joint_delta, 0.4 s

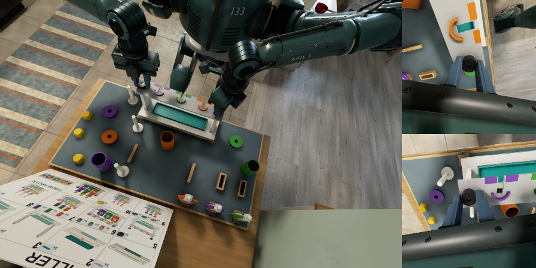R joints 111 45 -93 117 -71 93 -115, 377 -154 927, 0 0 -100, -13 99 0, 25. L joints 136 29 -123 114 125 -71 129, 378 107 926, 0 0 -100, -89 46 0, 23. Torso joints 252. Base. Camera 702 63 1416, -41 2 -91, -28 95 14

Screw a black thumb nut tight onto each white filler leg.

R538497456499518475916475 L439525572496454446094477 B500500500
